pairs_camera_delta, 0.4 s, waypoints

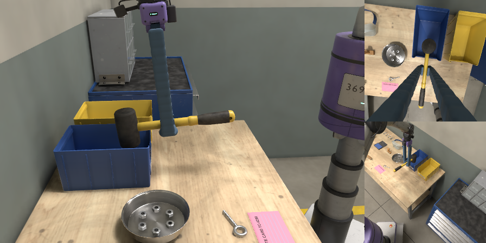R -39 8 792, 9 90 43, -7 -42 90, 13. Camera 494, 0 -91 -42

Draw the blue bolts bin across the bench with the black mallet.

position x=+1 y=+37 z=+19 rotation rx=-0.1 ry=-0.3 rz=+0.5 grip=-13
